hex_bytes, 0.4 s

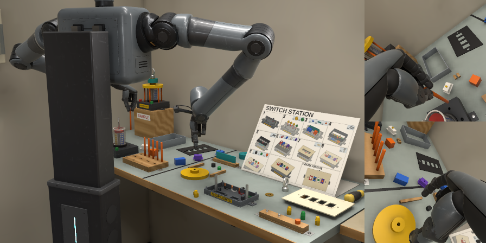R 51 439 1617, 0 100 0, 5 0 100, 46, tips 16 4 123, 27 88 125, 6 44 75, -13 40 66. L -249 357 1921, 2 100 0, -70 2 -71, 0, tips 17 -39 123, 24 -55 125, 6 -52 125, -13 -41 62. Base. Camera 581, 0 21 98, 100 1 0

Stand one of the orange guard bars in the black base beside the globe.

8008008008008008008578008008008008008008008008008008008004DC8A25568127EF7B9FFF800800800800800800800800800800800800800800800
